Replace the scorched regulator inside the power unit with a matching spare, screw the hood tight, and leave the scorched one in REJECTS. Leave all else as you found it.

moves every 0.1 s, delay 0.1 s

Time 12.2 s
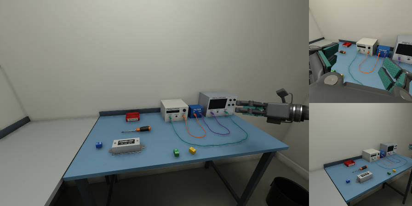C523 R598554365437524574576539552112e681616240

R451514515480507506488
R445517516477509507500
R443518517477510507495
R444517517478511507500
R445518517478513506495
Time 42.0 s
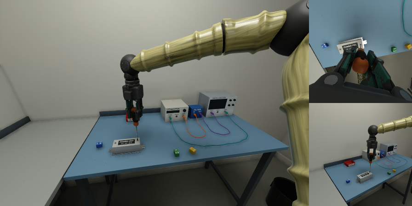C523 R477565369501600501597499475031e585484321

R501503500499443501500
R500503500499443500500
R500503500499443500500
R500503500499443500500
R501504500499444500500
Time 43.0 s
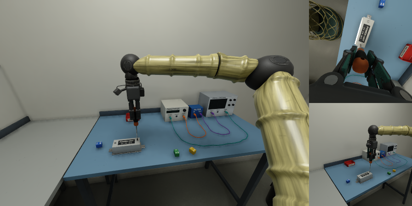C523 R477565369500600500472500596031e594512343

R500504501499446500500
R500504501499446500500
R500504500500445501500
R500504500500446501500
R499504500499446500500
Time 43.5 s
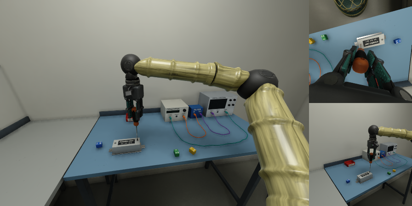C523 R477565369500600501404500527031e595523350

R499504501499446500500e498525513
R499504500499446500500e499525512
R500504500499445501500e499524511
R500504500499446501500e499522510
R499502500499455500500e498517508
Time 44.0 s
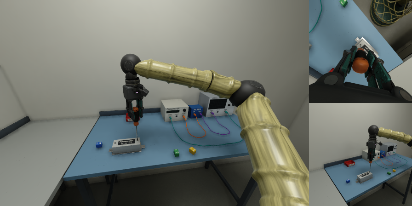C523 R477564369500600501427501432031e594534355

R499496500499475500500
R499491500499500501500
R500490499500528501500
R500493499500547500500
R499496499500553500500
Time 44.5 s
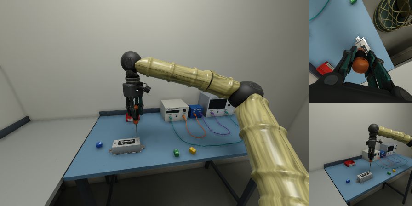C523 R477562369499600500428500430031e593535356

R499496500500553500500
R500496500500553500500e501481490
R500495499500554500500e501482490
R499496499500553500500
R499496499500553500500
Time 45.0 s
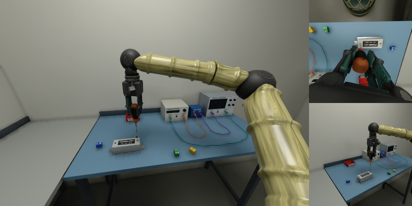C523 R477560369500600500403500524031e594524350

R499495500500554500500
R499495500500554500500
R500496499500554500500
R500496499501553500500
R500496499501554500500
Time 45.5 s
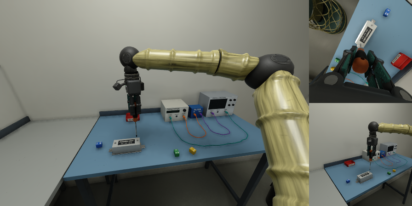C523 R477558369500600500471500596031e594511342

R499498500500554500500
R499499500500554500500
R500500500500554500500
R500499499500556500500
R500499499501556500500e493477480
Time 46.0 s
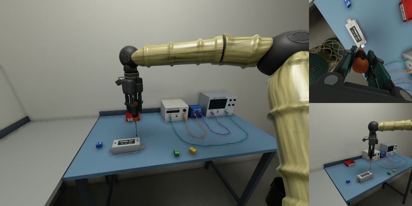C523 R477558369500600499568500574031e591498332

R499499500501556500500
R500499500500557500500
R500498499500556500500
R499499499500556500500
R499499500500542500500
